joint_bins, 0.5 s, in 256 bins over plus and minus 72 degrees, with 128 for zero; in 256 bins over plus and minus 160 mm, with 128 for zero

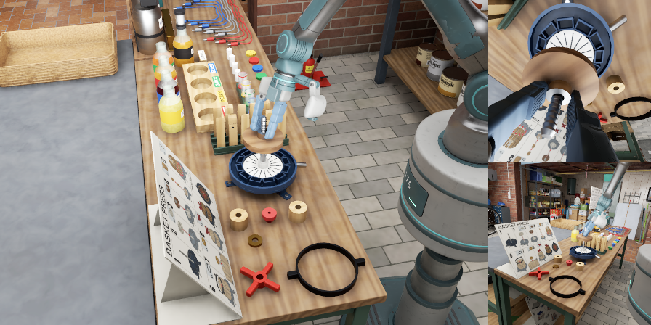R joints 31 36 113 50 34 -119, 535 -175 187, 30 32 -90, -72 70 1, 34. Torso joints 284. Camera 700 940 1034, -7 -76 -65, -100 9 -1

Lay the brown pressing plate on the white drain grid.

132 144 127 157 128 94 59 128
